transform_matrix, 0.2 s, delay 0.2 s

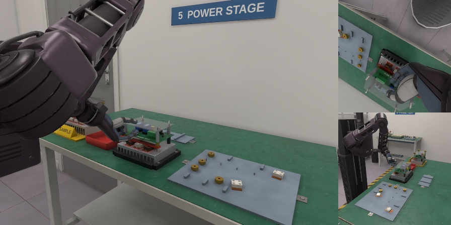R 412 -21 115, 97 -24 0, 0 0 -100, 17, tips 13 24 104, 20 54 105, 5 54 105, -9 34 56, -18 33 50. Base. Camera -59 -476 324, 80 55 -24, 57 -82 2
matrix: -0.245 -0.001 0.970 0.412 -0.970 -0.001 -0.245 -0.021 0.001 -1.000 -0.001 0.115; gripper: 0.017; thumb: 0.013 0.024 0.104; index: 0.020 0.054 0.105; middle: 0.005 0.054 0.105; ring: -0.009 0.034 0.056; little: -0.018 0.033 0.050
base: 0.000 0.000 0.000

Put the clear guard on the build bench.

matrix: -0.244 -0.002 0.970 0.442 -0.970 0.000 -0.244 -0.021 0.001 -1.000 -0.002 0.108; thumb: 0.013 0.024 0.105; middle: 0.005 0.053 0.105; ring: -0.009 0.034 0.055
